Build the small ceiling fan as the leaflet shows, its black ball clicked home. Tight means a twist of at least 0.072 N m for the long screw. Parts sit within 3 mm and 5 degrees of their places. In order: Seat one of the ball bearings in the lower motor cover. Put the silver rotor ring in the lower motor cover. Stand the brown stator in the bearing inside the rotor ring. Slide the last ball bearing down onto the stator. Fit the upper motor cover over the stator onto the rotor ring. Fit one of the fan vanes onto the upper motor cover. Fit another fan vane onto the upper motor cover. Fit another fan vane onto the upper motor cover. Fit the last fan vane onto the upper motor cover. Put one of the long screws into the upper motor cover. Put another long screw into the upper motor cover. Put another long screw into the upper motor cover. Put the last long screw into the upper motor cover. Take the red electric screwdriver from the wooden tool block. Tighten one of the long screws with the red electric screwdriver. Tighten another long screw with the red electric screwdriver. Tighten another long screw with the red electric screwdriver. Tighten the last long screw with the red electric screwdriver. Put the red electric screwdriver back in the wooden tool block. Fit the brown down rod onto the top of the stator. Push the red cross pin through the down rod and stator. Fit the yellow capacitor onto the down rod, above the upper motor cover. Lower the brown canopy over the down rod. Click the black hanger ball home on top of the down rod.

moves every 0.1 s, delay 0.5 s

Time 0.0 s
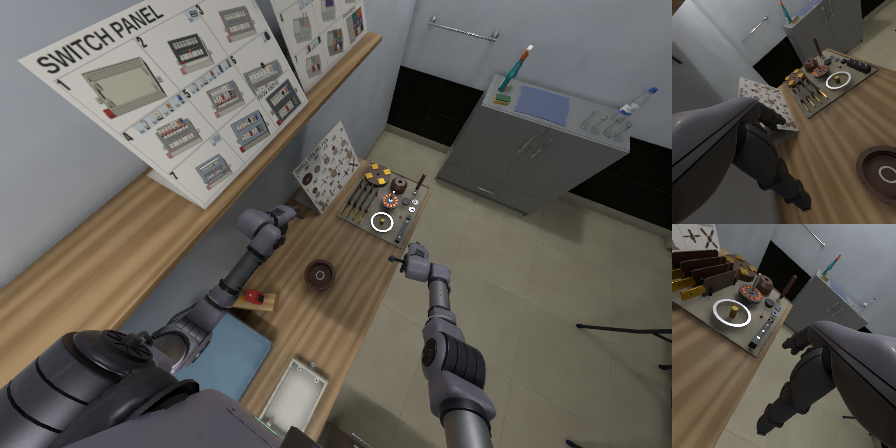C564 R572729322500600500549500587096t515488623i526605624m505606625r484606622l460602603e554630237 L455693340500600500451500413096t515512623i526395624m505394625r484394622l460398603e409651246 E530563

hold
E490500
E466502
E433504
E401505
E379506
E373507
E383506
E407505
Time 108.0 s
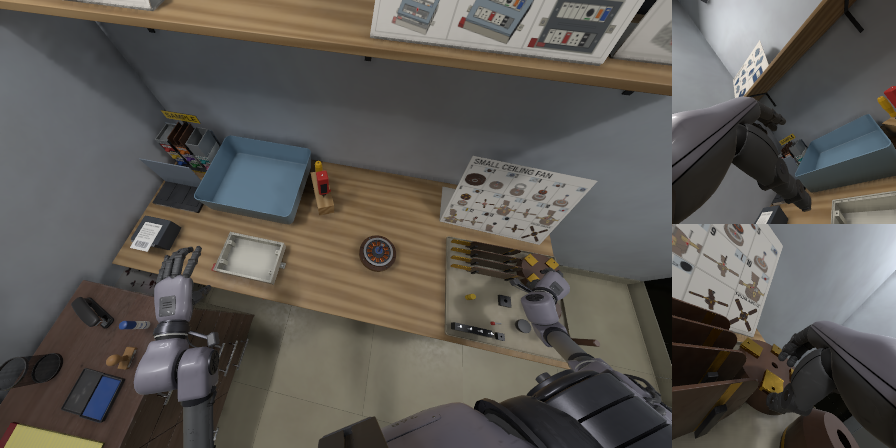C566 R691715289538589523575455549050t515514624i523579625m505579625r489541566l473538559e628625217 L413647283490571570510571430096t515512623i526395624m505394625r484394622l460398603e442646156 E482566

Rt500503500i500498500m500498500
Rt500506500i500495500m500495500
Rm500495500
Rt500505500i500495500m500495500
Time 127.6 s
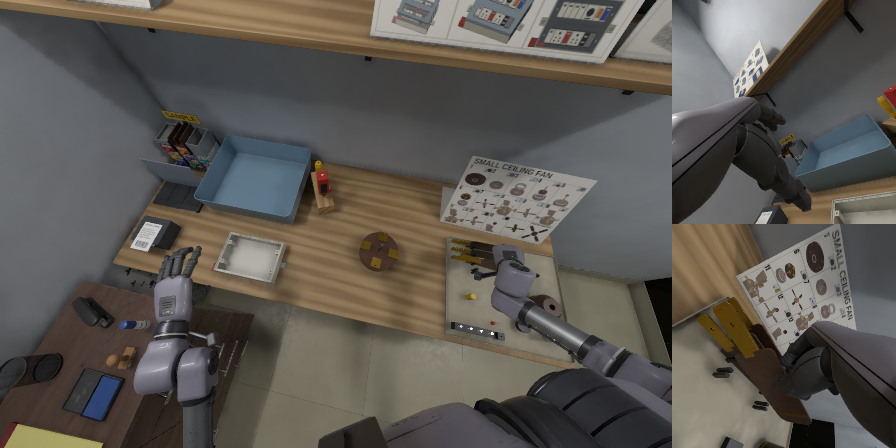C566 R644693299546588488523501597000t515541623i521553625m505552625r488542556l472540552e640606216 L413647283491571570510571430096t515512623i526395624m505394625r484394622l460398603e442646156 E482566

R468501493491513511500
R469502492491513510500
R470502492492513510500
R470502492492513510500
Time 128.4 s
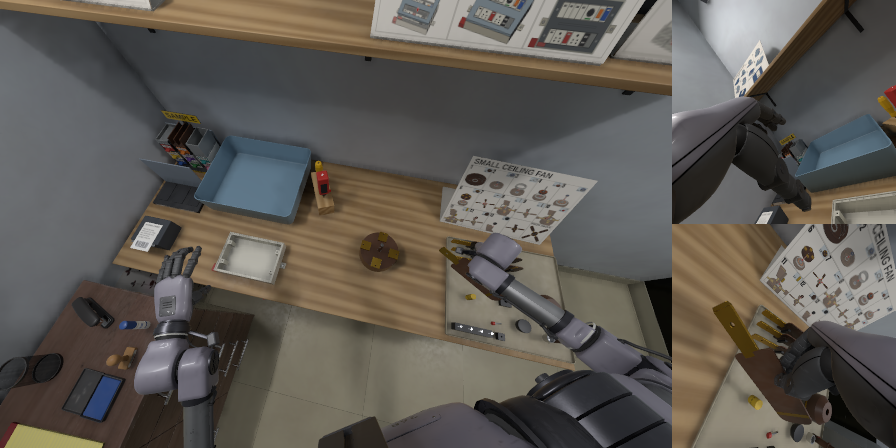C566 R618690293508589455552535578000t515541623i521553625m505552625r488542556l472540552e636614223 L413647283490571570510571430096t515512623i526395624m505394625r484394622l460398603e442646156 E482566

R470503491491513510500
R470502490491513511500
R470503491491513511500
R470503491492513510500
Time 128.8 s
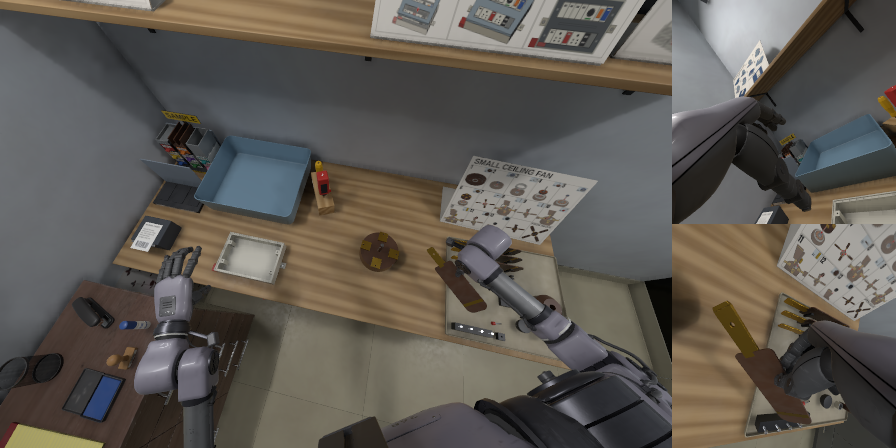C566 R603690289485582445559552562000t515541623i521553625m505552625r488542556l472540552e630624225 L413647283490571570510571430096t515512623i526395624m505394625r484394622l460398603e442646156 E482566

R469503490492513511500
R470503490491513511500
R470504490491513511500
R470504490492513510500
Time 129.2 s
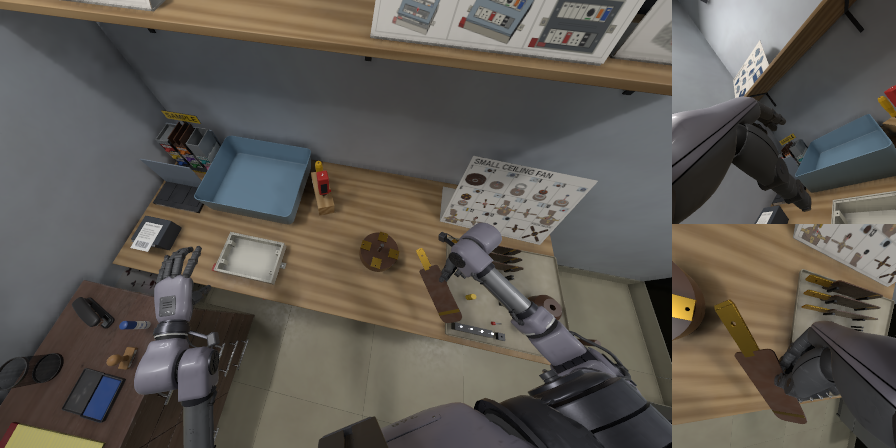C566 R589691285462571440560568542000t515541623i521553625m505552625r488542556l472540552e624629226 L413647283490571570510571430096t515512623i526395624m505394625r484394622l460398603e442646156 E482566

R469504489492513510500
R470503490492513511500
R470503490491513511500
R469504489491513511500
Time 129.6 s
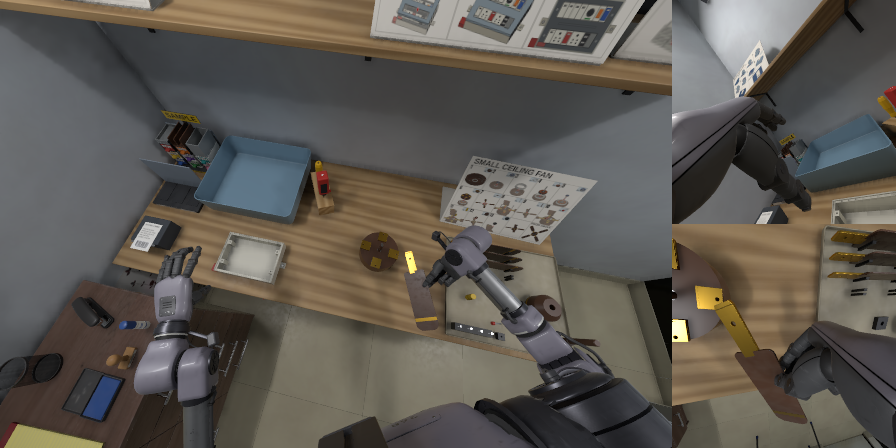C566 R575692281440555442554581522000t515541623i521553625m505552625r488542556l472540552e620633226 L413647283490571570510571430096t515512623i526395624m505394625r484394622l460398603e442646156 E482566

R468504488491513511500
R469505489492513510500
R469506489492513510500
R469510488492513510500
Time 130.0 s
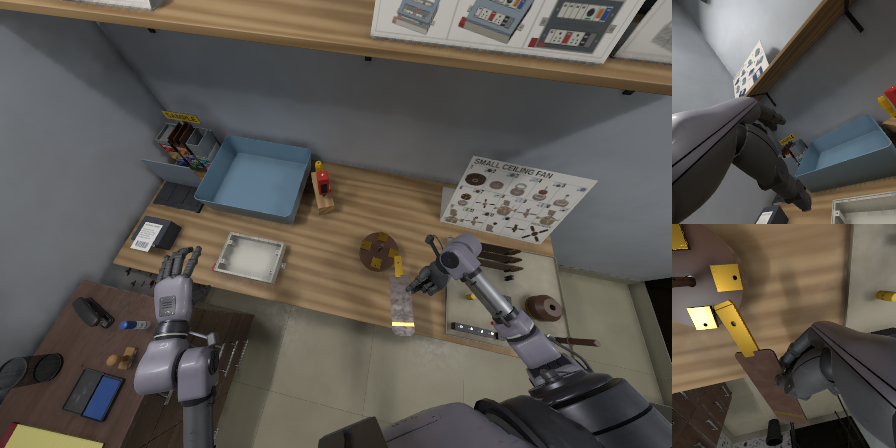C566 R561693277422538450543590502000t515541623i521553625m505552625r488542556l472540552e616636223 L413647283490571570510571430096t515512623i526395624m505394625r484394622l460398603e442646156 E482566

R471515488492512509500
R480520491495509507500
R489520495497505504500
R497513498
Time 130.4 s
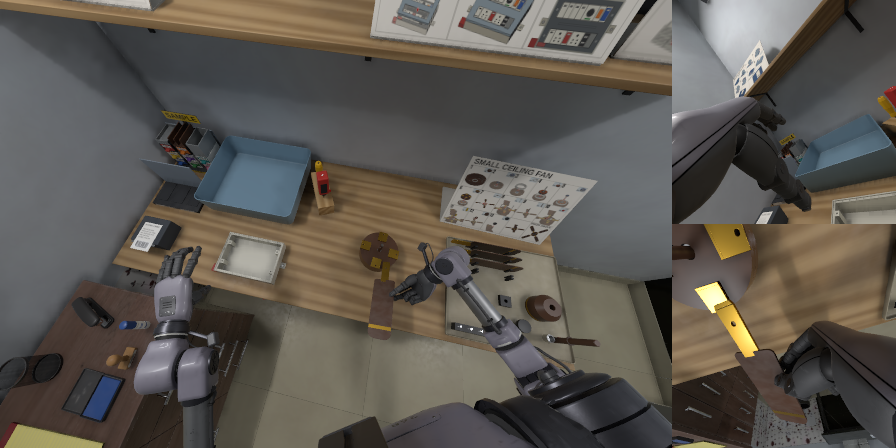C566 R547694272409519463527595483000t515541623i521553625m505552625r488542556l472540552e610640218 L413647283490571570510571430096t515512623i526395624m505394625r484394622l460398603e442646156 E482566

R499505500
hold
hold
R502501503503497502500t507534481i498481490r500501499l500501499
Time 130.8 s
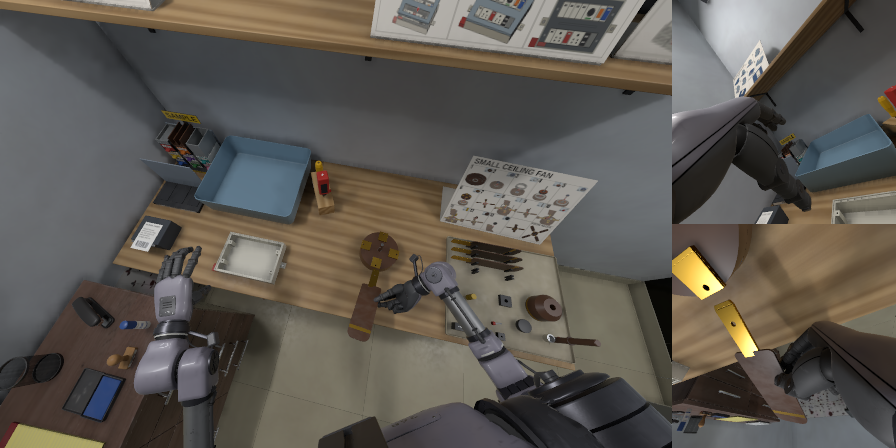C566 R536701268403504476511595471000t515541623i521553625m505552625r488542556l472540552e601644212 L413647283490571570510571430096t515512623i526395624m505394625r484394622l460398603e442646157 E482566

R504502506505495504500
R504501506504497503500
R503501504
R502501504
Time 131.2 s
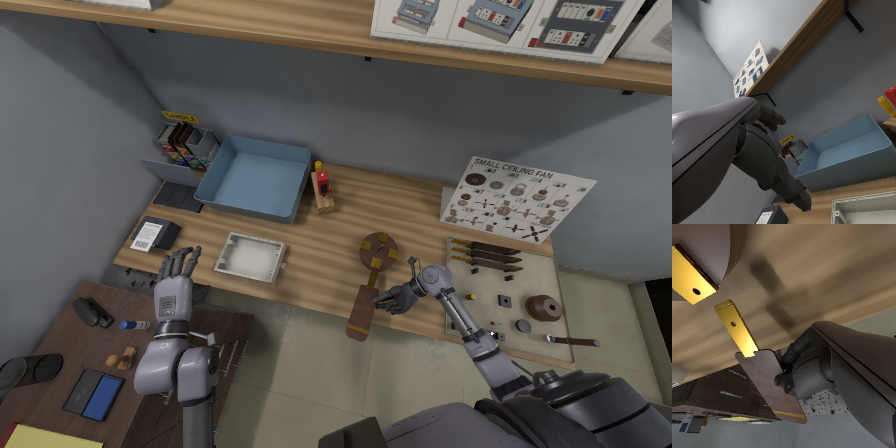C566 R535703268403504477511595470000t515541623i521553625m505552625r488542556l472540552e599646211 L413647283490571570510571430096t515512623i526395624m505394625r484394622l460398603e442646156 E482566

R501500504
hold
R501500501
hold
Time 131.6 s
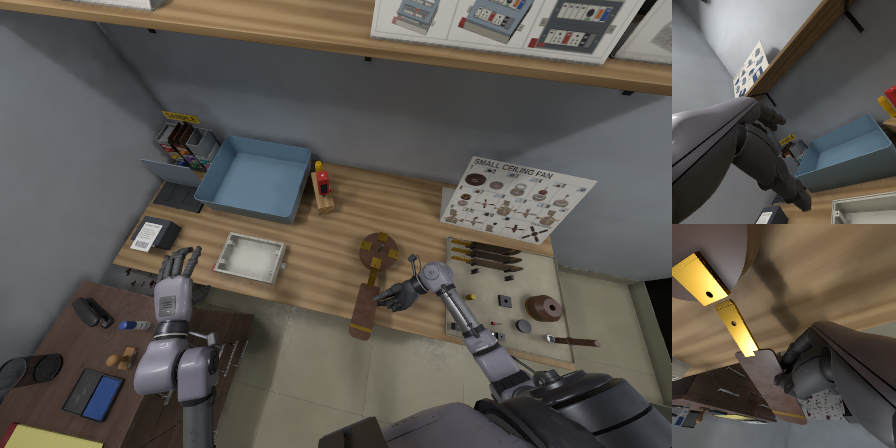C566 R537704270404501473508597475000t515541623i521553625m505552625r488543555l472540551e599646214 L413647283490571570510571430096t515512623i526395624m505394625r484394622l460398603e442646156 E482566

R500499501
R499500500502500500500
R500502499504499499500
R500506498507500498500
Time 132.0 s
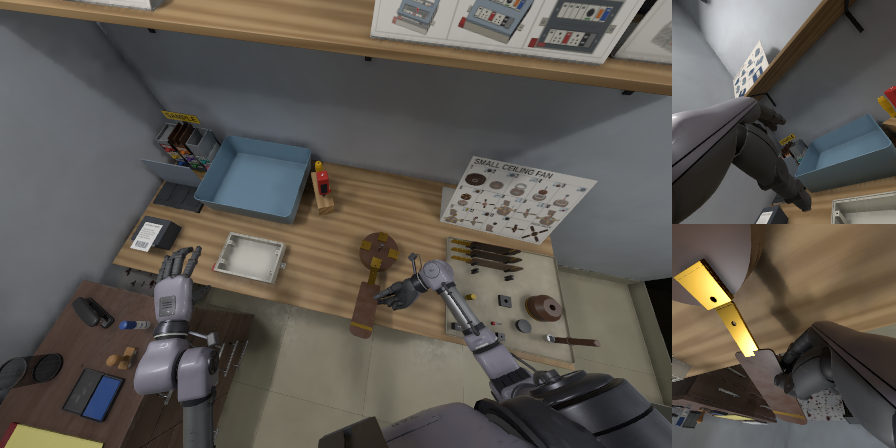C566 R537704271404501473508597475000t515541623i521553625m505552625r488543555l472540551e599646215 L413647283490571570510571430096t515512623i526395624m505394625r484394622l460398603e442646156 E482566

R499508498510500497500
R499510498511500496500
R499510499510500496500
R499510500510500497500
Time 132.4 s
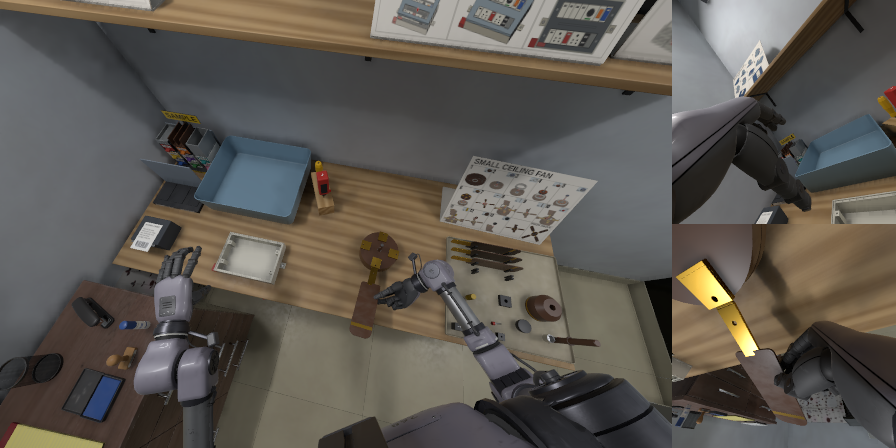C566 R537704271404502472509597477000t515541623i521553625m505552625r488543555l472540551e599646215 L413647283490571570510571430096t515512623i526395624m505394625r484394622l460398603e442646156 E482566

R500509501509500497500
R501507502507501498500
R500504502505501498500
R500502503
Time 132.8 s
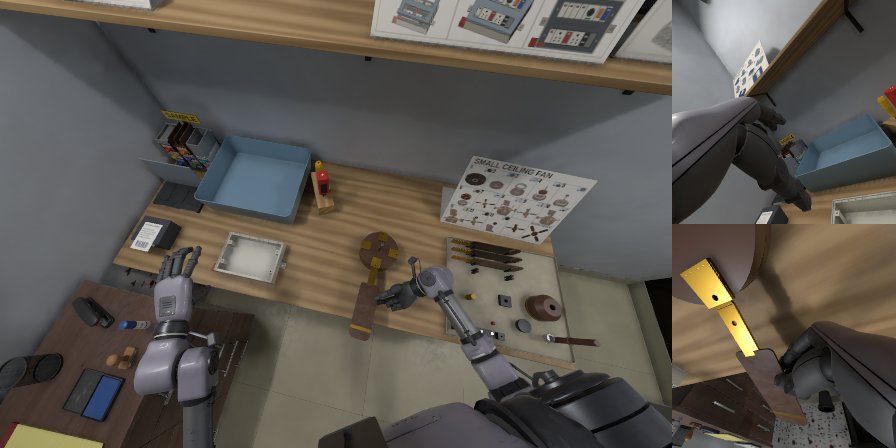C566 R537708270404511473514599491000t515541623i521553625m505552625r488543555l472540551e597646210 L413647283490571570510571430096t515512623i526395624m505394625r484394622l460398603e442646156 E482566

R500500503
hold
hold
R499498499499500501500
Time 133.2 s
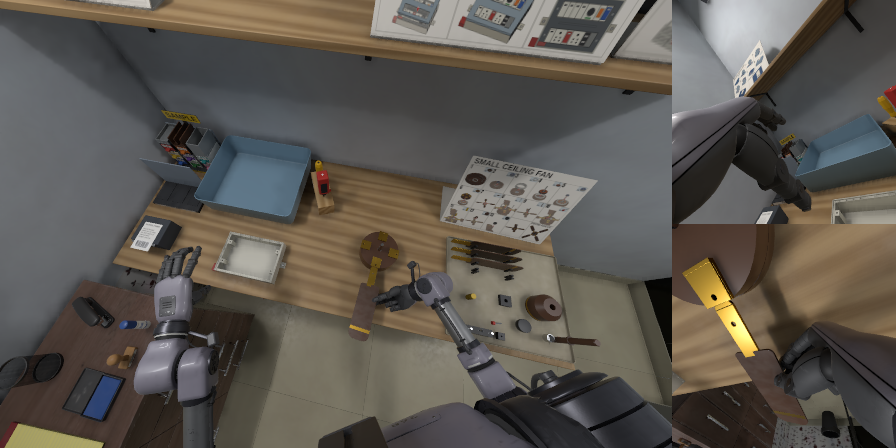C566 R537712270405517475517598503000t515541623i521553625m505552625r488543555l472540551e595646206 L413647283490571570510571430096t515512623i526395624m505394625r484394622l460398603e442646157 E482566

R498497496498500501500
R499496496496500502500
R500494497493500503500
R501492500492500503500
R500492501493500503500
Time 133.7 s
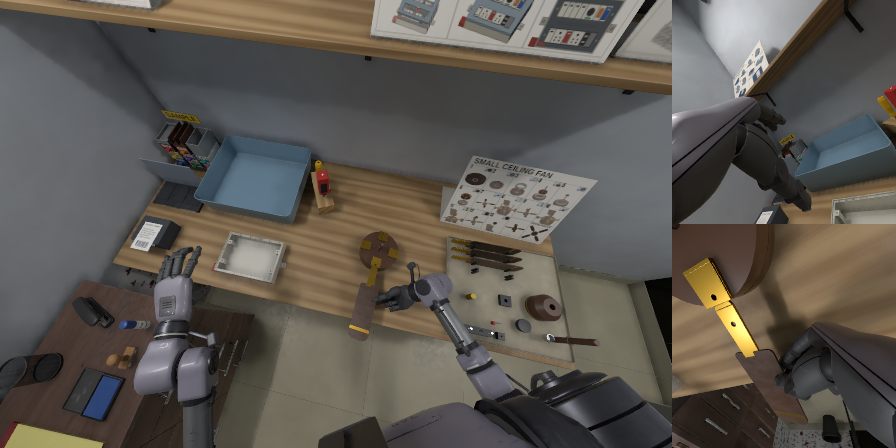C566 R537712270405519475518598504000t515541623i521553625m505552625r488543555l472540551e594646205 L413647283490571570510571430096t515512623i526395624m505394625r484394622l460398603e442646157 E482566

R500493500493501503500
R500492500492501503500
R500492501492500503500
R500492501493500503500
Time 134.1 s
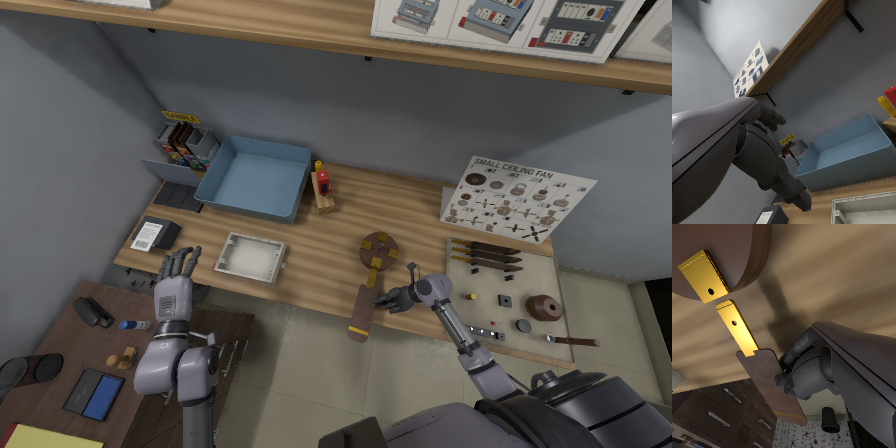C566 R536710268404515474516599498000t515541623i521553625m505552625r488543555l472540551e595646206 L413647283490571570510571430096t515512623i526395624m505394625r484394622l460398603e442646156 E482566

R500493500494500503500
R501494500494500503500
hold
R500499500
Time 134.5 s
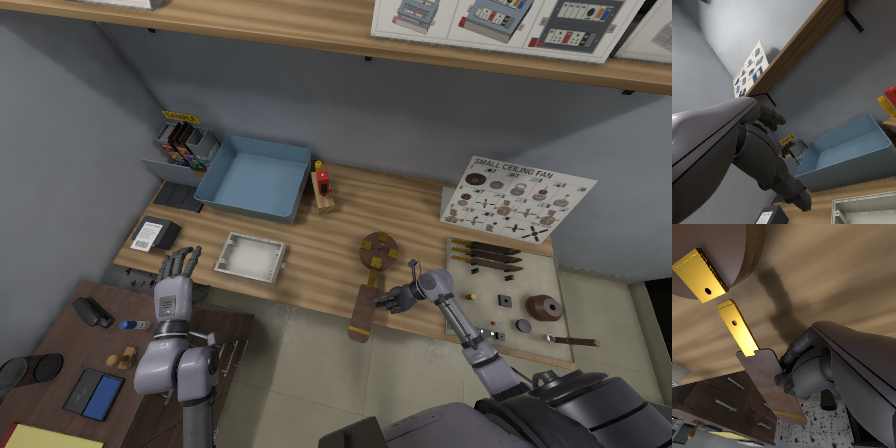C566 R536707268404508474511598487000t515541623i521553625m505552625r488543555l472540551e598645209 L413647283490571570510571430096t515512623i526395624m505394625r484394622l460398603e442646156 E482566

hold
hold
R501501504501500501500
R503501507502499501500
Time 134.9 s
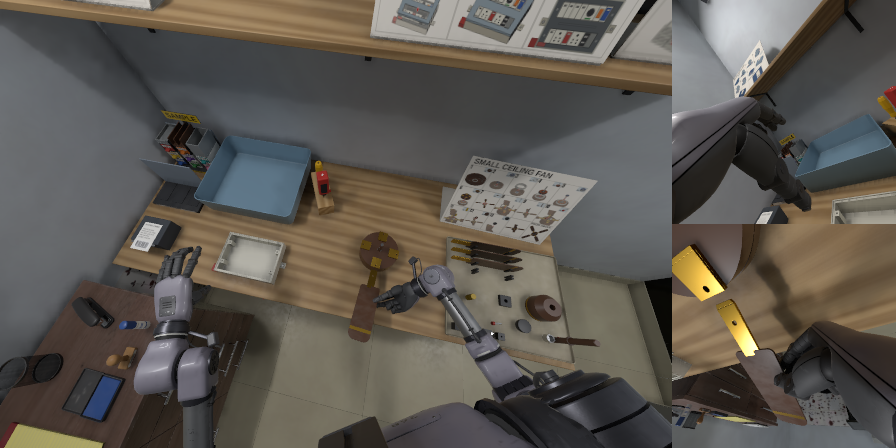C566 R536703269403501474507597477000t515541623i521553625m505552625r488543555l472540551e600645212 L413647283490571570510571430096t515512623i526395624m505394625r484394622l460398603e442646156 E482566

R503501507
R501500505t505533482i498480490
R500500502
R500500501
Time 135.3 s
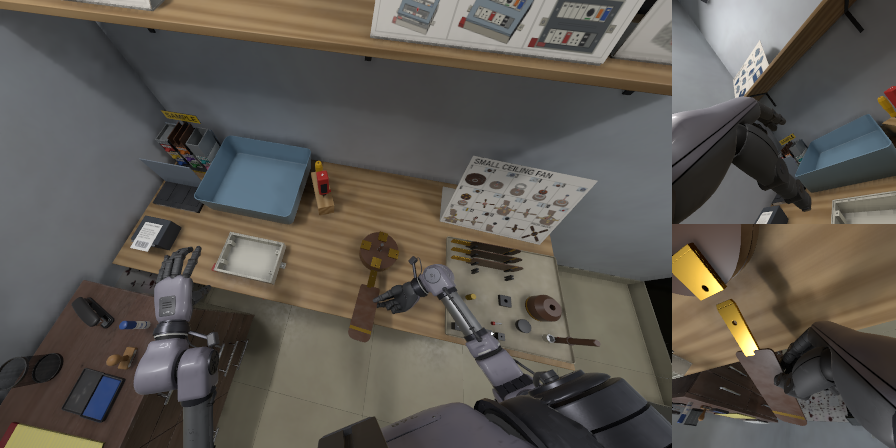C566 R536703269403500474507597477000t515541623i521553625m505552625r488543555l472540551e600645212 L413647283490571570510571430096t515512623i526395624m505394625r484394622l460398603e442646156 E482566

hold
hold
R500500500502500499500
R500502499504500498500
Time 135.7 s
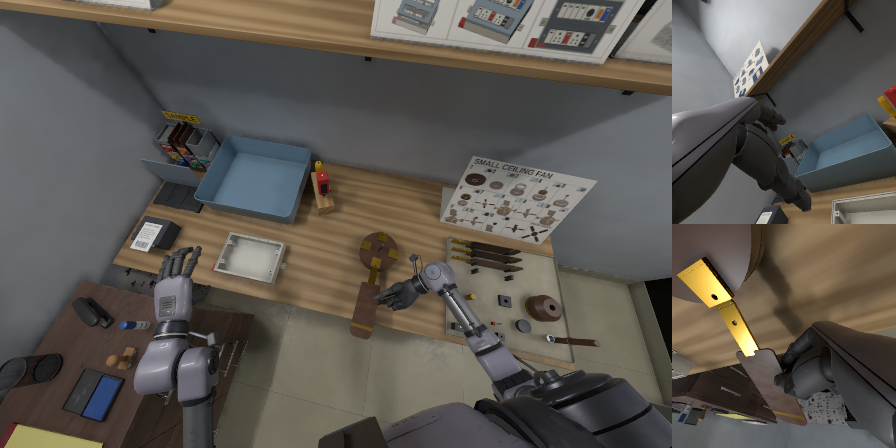C566 R537704271404500473506597478000t515541623i521553625m505552625r488543555l472540551e600645214 L413647283490571570510571430096t515512623i526395624m505394625r484394622l460398603e442646156 E482566

R499505498507500498500
R499508498510500497500
R499510497511500497500
R499511498510500497500
R499511499510501497500
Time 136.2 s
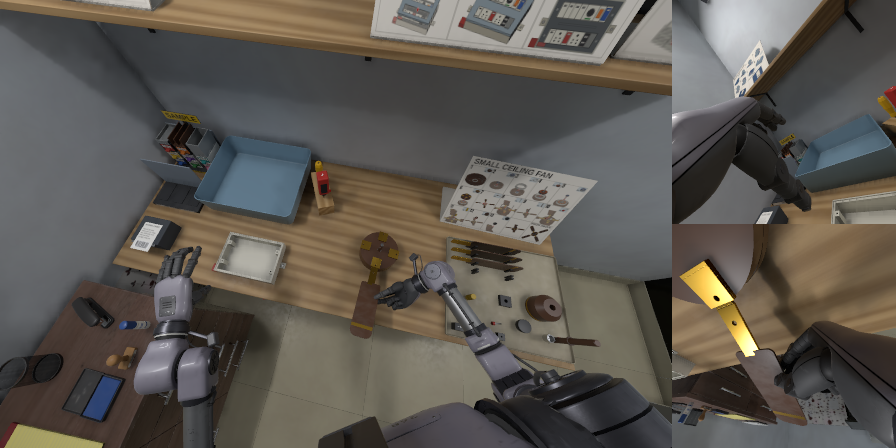C566 R537704271404501473507598479000t515541623i521553625m505552625r488543555l472540551e600645214 L413647283490571570510571430096t515512623i526395624m505394625r484394622l460398603e442646156 E482566

R500510500509501496500
R500506500507500497500
R500504501505500499500
hold
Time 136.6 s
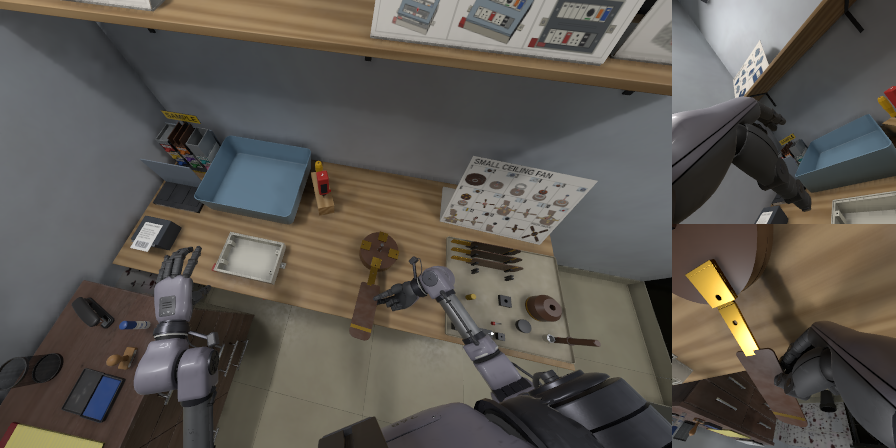C566 R537707271404508473511599492000t515541623i521553625m505551625r488543555l472540551e598645210 L413647283490571570510571430096t515512623i526395624m505394625r484394622l460398603e442646156 E482566

hold
R500500500
hold
R500500501
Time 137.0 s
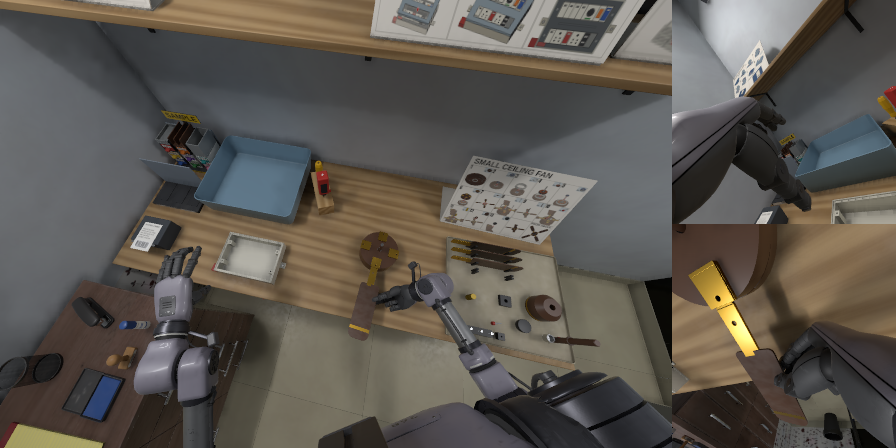C566 R537711270404516475516599505000t515541623i521553625m505552625r488543555l472540551e595646205 L413647283490571570510571430096t515512623i526395624m505394625r484394622l460398603e442646156 E482566

R501500504
R503500508
R504500510
R504500511501501500500
R503501510
R503501509
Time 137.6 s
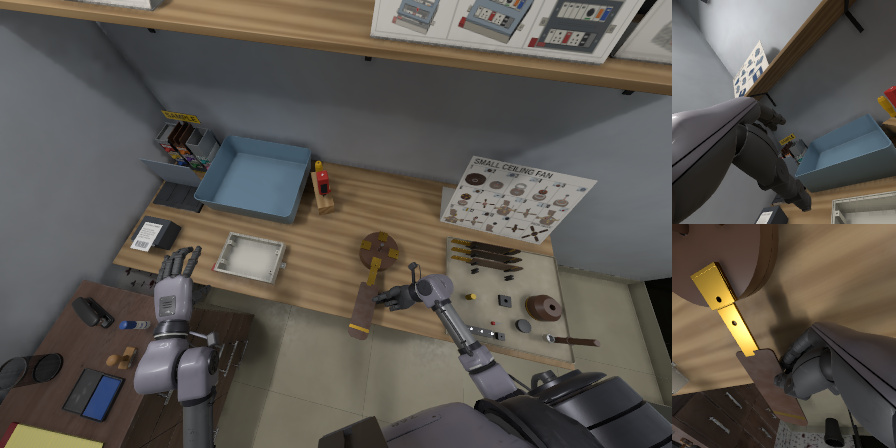C566 R537712271404517476516599507000t515541623i521553625m505552625r488543555l472540551e595646205 L413647283490571570510571430096t515512623i526395624m505394625r484394622l460398603e442646156 E482566

R502500507
R502499505
R501500503
hold
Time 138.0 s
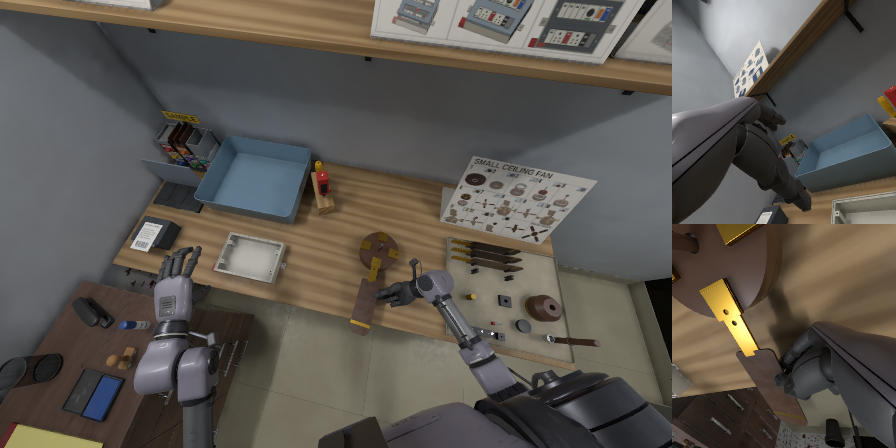C566 R538712275404517477515599507000t515541623i521553625m505552625r488543555l472540551e596646208 L413647283490571570510571430096t515512623i526395624m505394625r484394622l460398603e442646156 E482566

hold
hold
Rt504526487i499484492m500487492
Rt501509497i500495498m500495498
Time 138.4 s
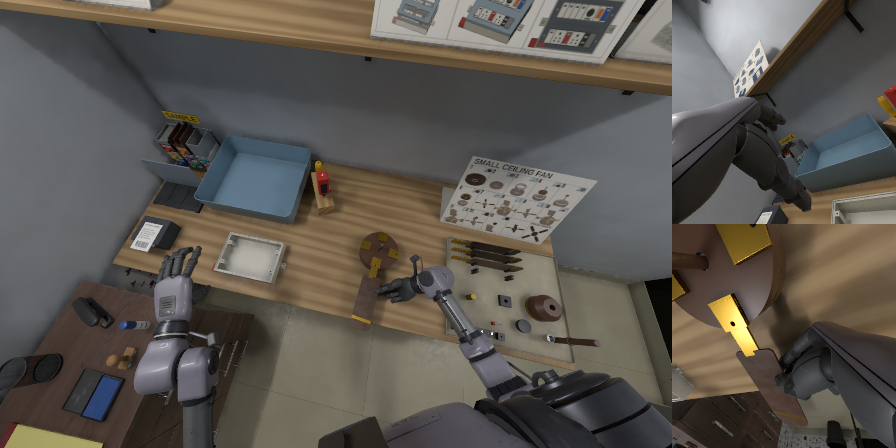C566 R539712278404517477515599508000t515541623i521553625m505552625r488543555l472540551e597646211 L413647283490571570510571430096t515512623i526395624m505394625r484394622l460398603e442646156 E482566

Rt500499500i500501500m500501500
hold
Ri500501500
Rt500500499m500501500
Rt500498500i500502500m500503500
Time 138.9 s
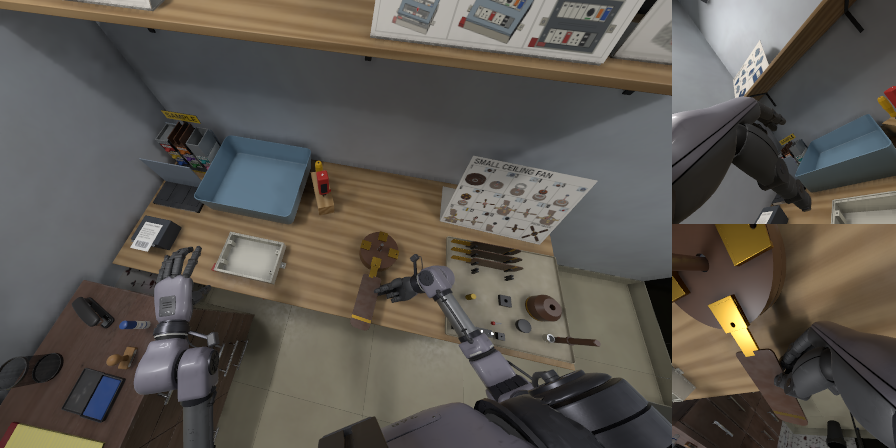C566 R539712278404517477516598508000t515541623i521553625m505552625r488543555l472540551e597646211 L413647283490571570510571430096t515512623i526395624m505394625r484394622l460398603e442646156 E482566

Rt500494500i501506500m500508500r500499503l500499502
Rt500494501i501507500r500499505l501498505
Ri500505500r500499505l501498506
Ri500501500m500501500r500499505l500498506
Rr500499505
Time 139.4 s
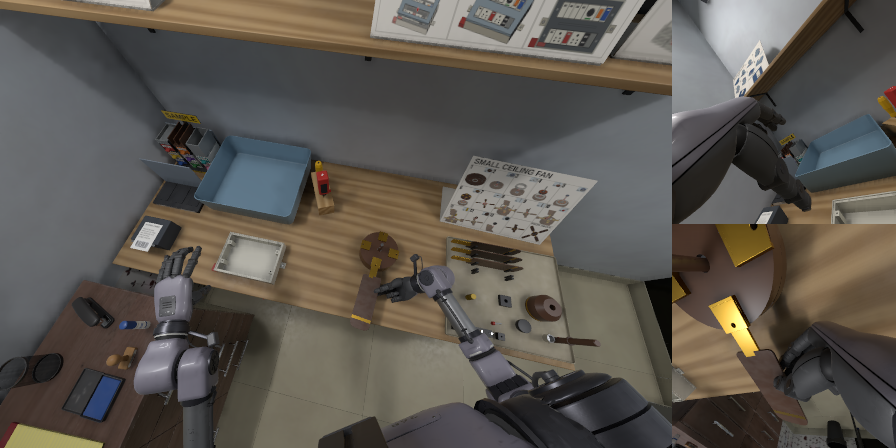C566 R539712278404517477515599508002t515538624i521556625m505554625r488543555l472540551e597646211 L413647283490571570510571430096t515512623i526395624m505394625r484394622l460398603e442646156 E482566

Rr500499505l500500503
hold
Rl500500501
R502500499
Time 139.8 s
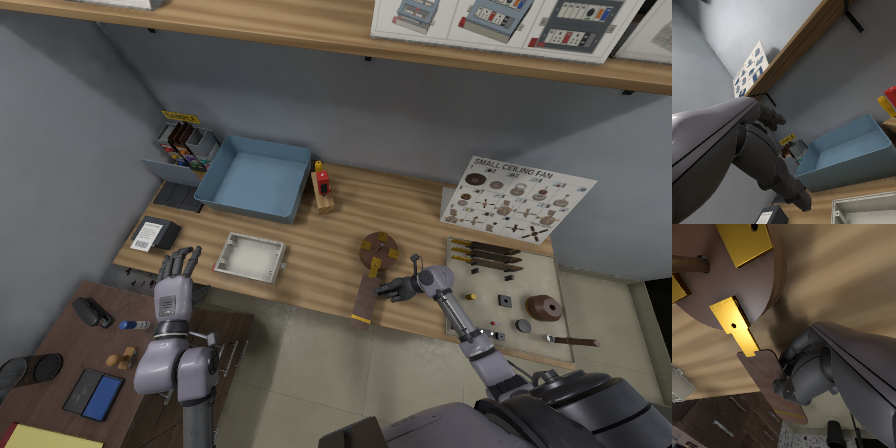C566 R539712278404517477515599508014t515533624i522562625m505561625r488542560l473538555e597646211 L413647283490571570510571430096t515512623i526395624m505394625r484394622l460398603e442646156 E482566

R510498496
R520496493501500499500
R526492491502500494500
R527488491503500489500
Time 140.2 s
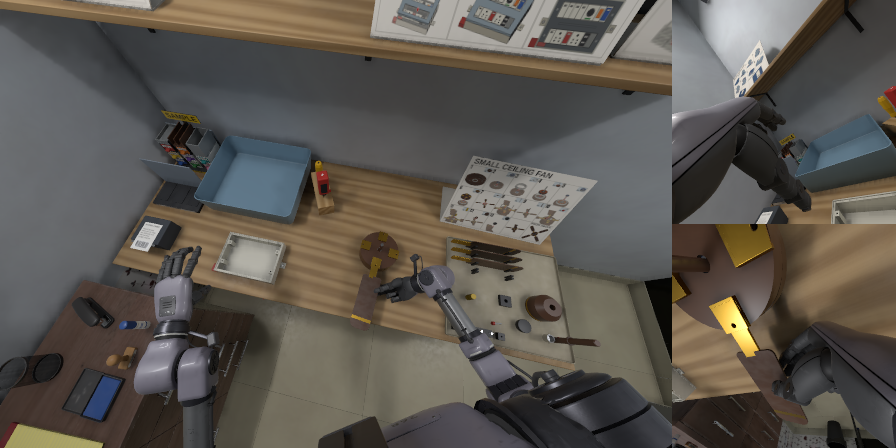C566 R539712278404517477515599508014t515532624i522561625m505561625r489540566l473538559e597646211 L413647283490571570510571430096t515512623i526395624m505394625r484394622l460398603e442646156 E482566

R524485492504500485500
R521485493504499484500
R519484493504499483500
R519484493505500483500
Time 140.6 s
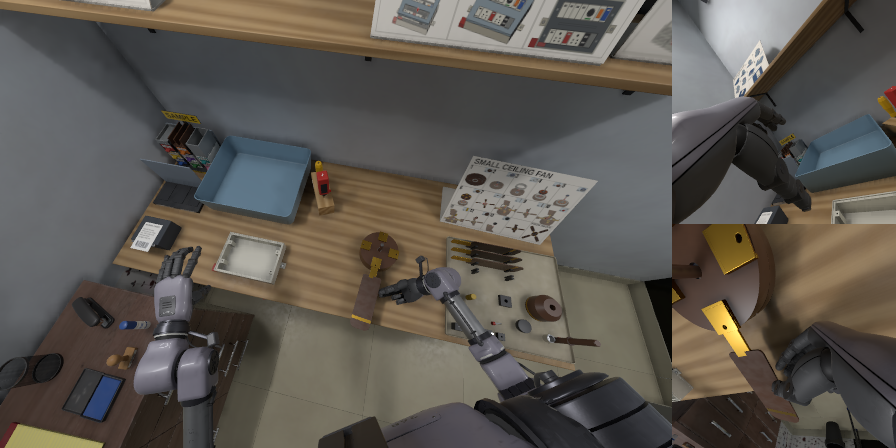C566 R545711276405519477517598508014t515532624i522561625m505561625r489540566l473538560e602644210 L413647283491571570510571430096t515512623i526395624m505394625r484394622l460398603e442646156 E482566

R519484493505500483500
R519485493504500483500
R519485493504500483500
R518486493504500484500
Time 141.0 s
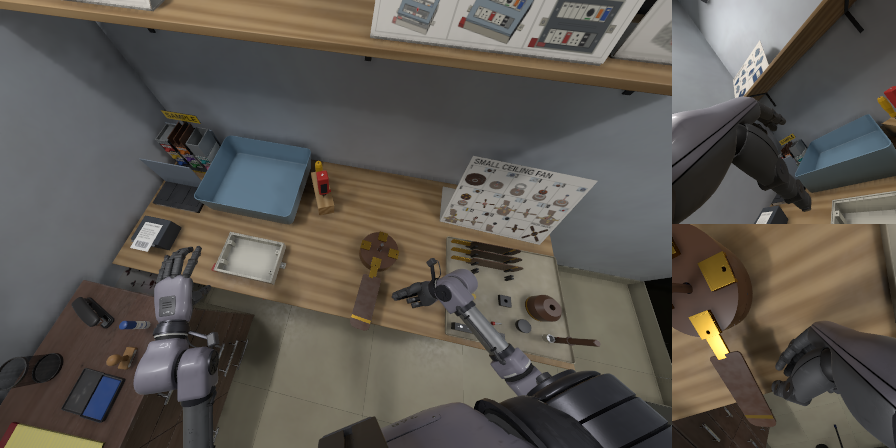C566 R556706273412541478539591514014t515532624i522561625m505561625r489540566l473538560e611637204 L413647283491571570510571430096t515512623i526395624m505394625r484394622l460398603e442646156 E482566

R514489494503499487500
R509493496502500491500
R504497498
R501499499500500499500
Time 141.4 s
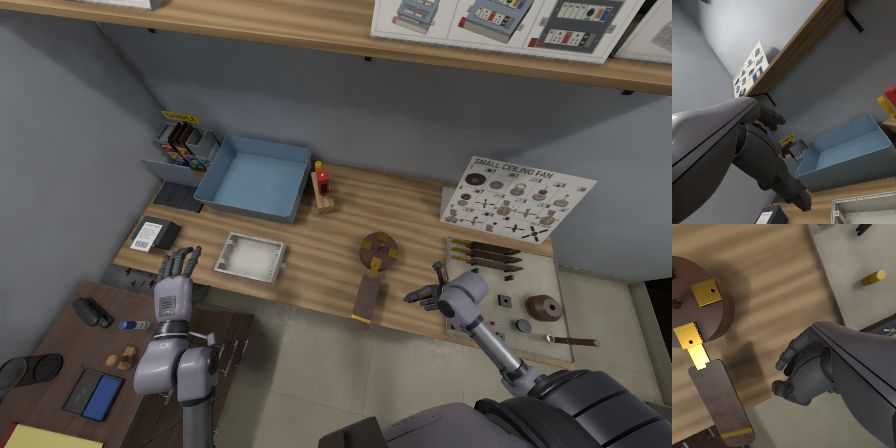C566 R565700270425564482561577520014t515532624i522561625m505561625r489540566l473538560e614633197 L413647283491571570510571430096t515512623i526395624m505394625r484394622l460398603e442646156 E482566

R501500500
hold
hold
B498498504
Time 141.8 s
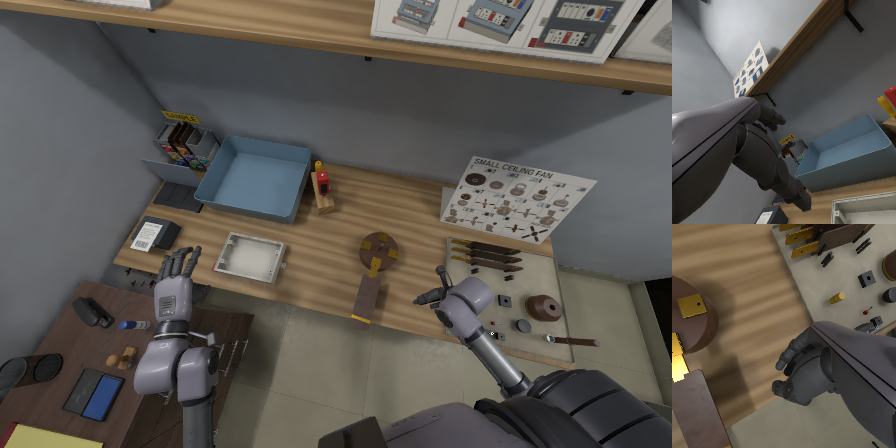C566 R571696268437576485573565523014t515532624i522561625m505561625r489540566l473538560e611632192 L413647283490571570510571430096t515512623i526395624m505394625r484394622l460398603e442646156 E482566

B493493510
B487488518
B482482525
B477477532
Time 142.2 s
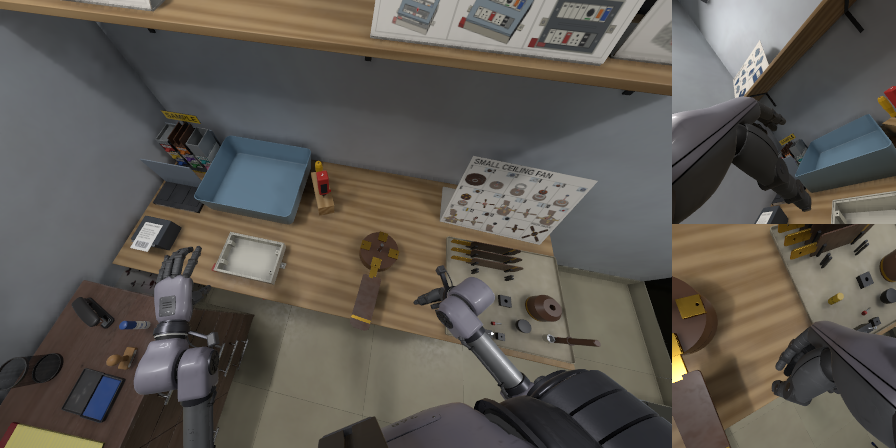C566 R571696268437576484573564523014t515532624i522561625m505561625r489540566l473538560e611632192 L413647283490571570510571430096t515512623i526395624m505394625r484394622l460398603e442646156 E482566

B472473539
B468469545
B464464551
B461460556
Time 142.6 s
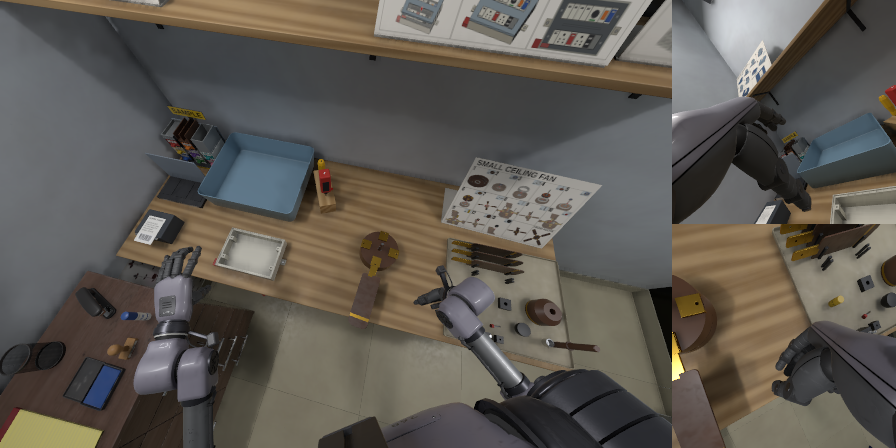C566 R570696266438576483573564524014t515532624i522561625m505561625r489540566l473538560e611632190 L412647279490571570511571430096t515512623i526395624m505394625r484394622l460398603e442646154 E482566

B459456561
B457454565
B454452567
B451449571
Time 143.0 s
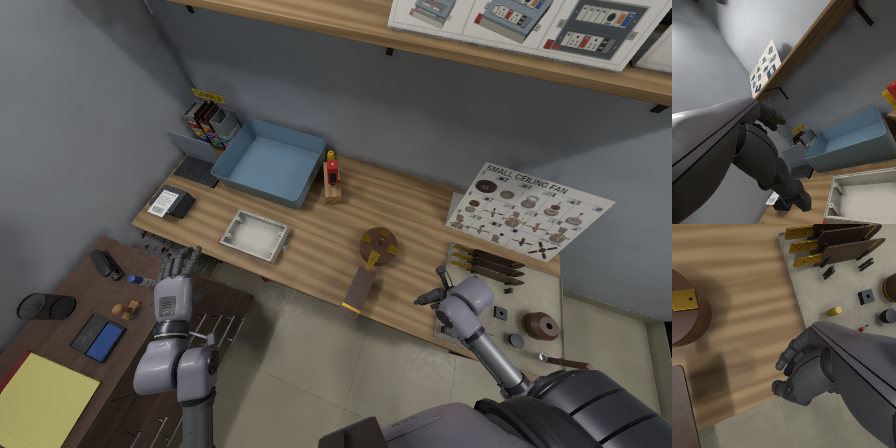C566 R565696269438576483572564525014t515532624i522561625m505561625r489540566l473538560e604632193 L406647281489571570511571430096t515512623i526395624m505394625r484394622l460398603e435646158 E482566

B450447573
B450446574
B451447574
B451448573
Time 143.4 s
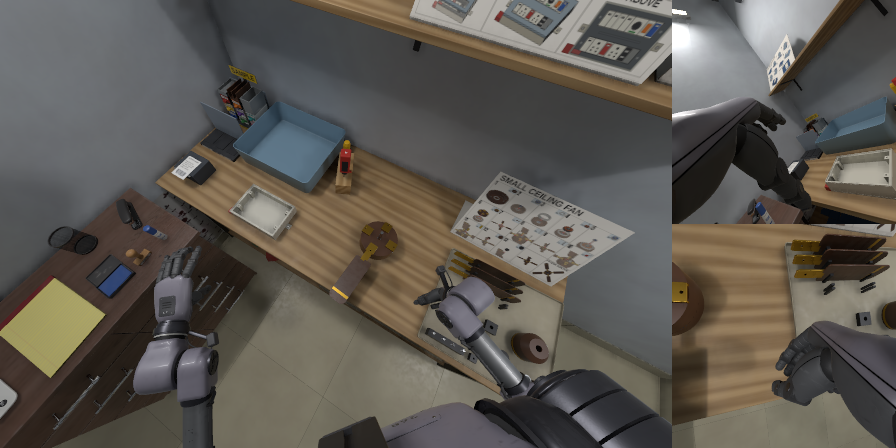C566 R568695267438576482572564526014t515532624i522561625m505561625r489540566l473538560e608631191 L410646278489571570512571430096t515512623i526395624m505394625r484394622l460398603e439644155 E482566

B452449571
B452449570
B454451567
B458456561
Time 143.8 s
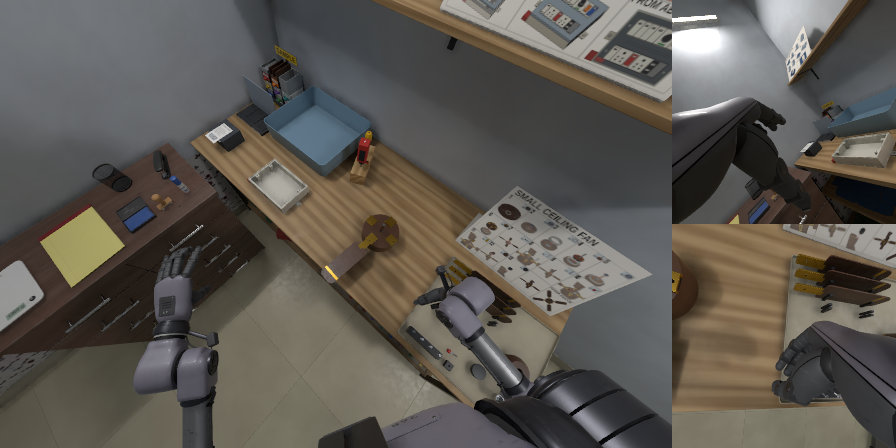C565 R573688273438576482572564526014t515532624i522561625m505561625r489540566l473538560e612625198 L414640282488571570512571430096t515512623i526395624m505394625r484394622l460398603e443638161 E482566

B461460557
B464463553
B467466548
B471470542
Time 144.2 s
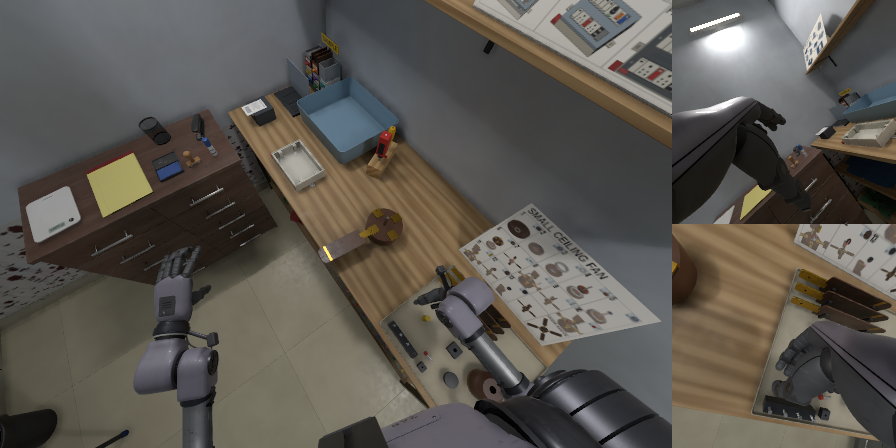C566 R570696265438577483572564525014t515532624i522561625m505561625r489540566l473538560e609632190 L412648277489571570511571430096t515512623i526395624m505394625r484394622l460398603e439646154 E482566

B475475536
B479480529
B484485522
B490490515
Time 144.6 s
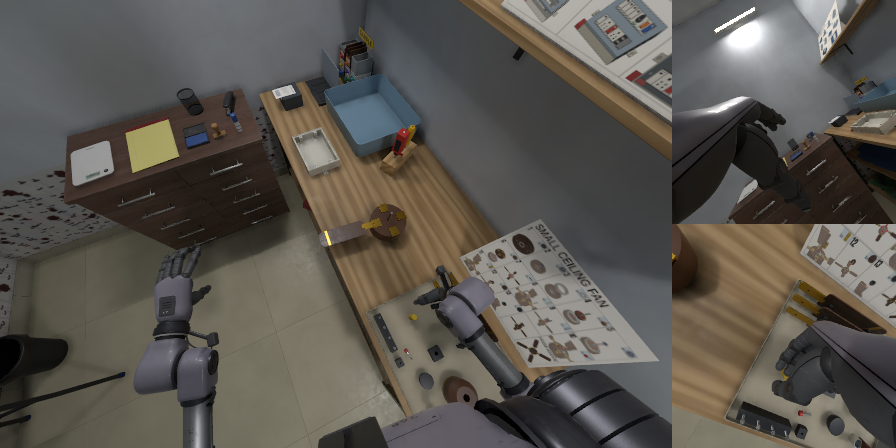C566 R570696269438576482572564526014t515532624i522561625m505561625r489540566l473538560e610632194 L412647279489571570512571430096t515512623i526395624m505394625r484394622l460398603e442645156 E482566

B495496507
hold
hold
hold
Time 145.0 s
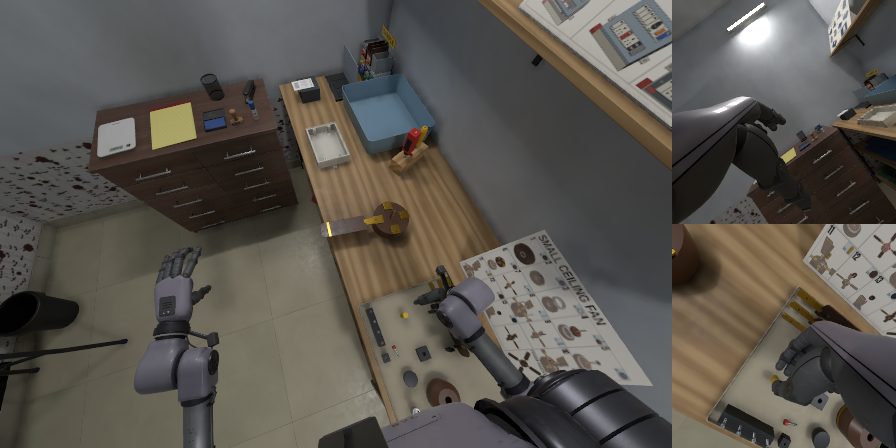C566 R570694266438576484573564524014t515532624i522561625m505561625r489540566l473538560e609630191 L411646281490571570510571430096t515512623i526395624m505394625r484394622l460398603e440644156 E482566

hold
hold
R505500498501500497500
R510499496502500492500t501503500m500499500
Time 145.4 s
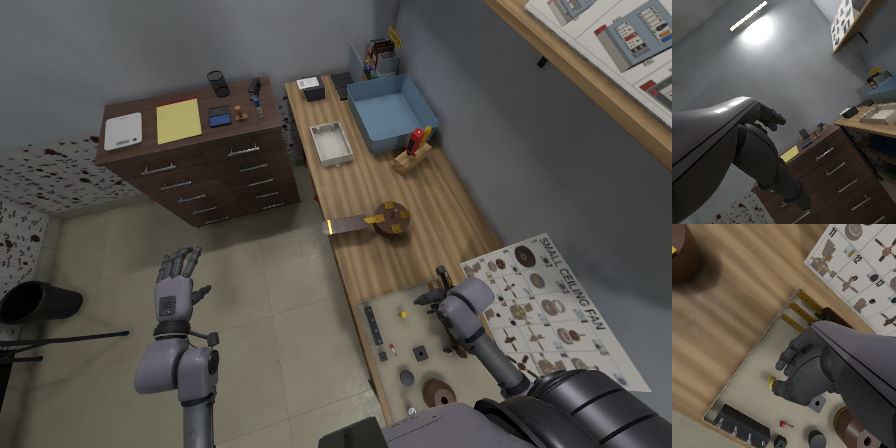C566 R571694265437576485573565523014t515532624i522561625m505561625r489540566l473538560e611630189 L413645281491571570509571430096t515512623i526395624m505394625r484394622l460398603e442643155 E482566

R515499493503500488500t501507498i500497499m500497499r500500498l500500498
R518499492503500486500t500501500i500499500m500499500r500499500l500500499
R521499491504501484500t500498500m500501500r500500501l500500501
R522500491504501483500i500501501l500500501
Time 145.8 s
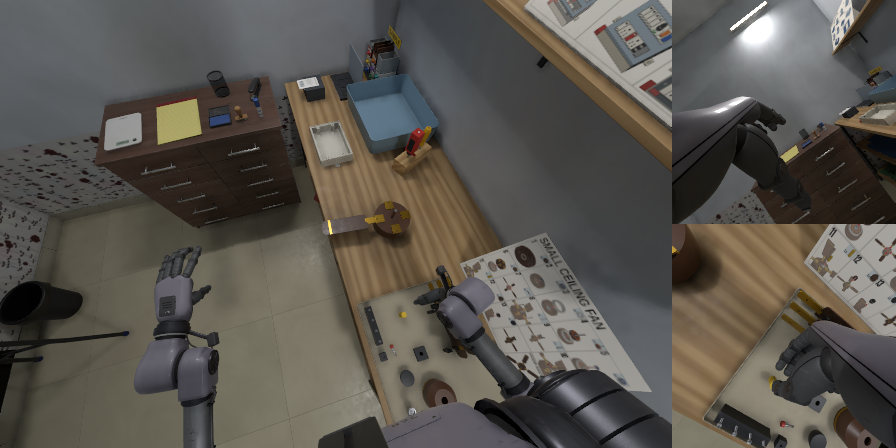C566 R571694265438577485573564523014t515532624i522561625m505561625r489540566l473538560e611630189 L413645281491571570509571430096t515512623i526395624m505394625r484394622l460398603e442643155 E482566

R522500490504500483500
R522500490504500483500
R522501490505500483500
R522504490504501483500
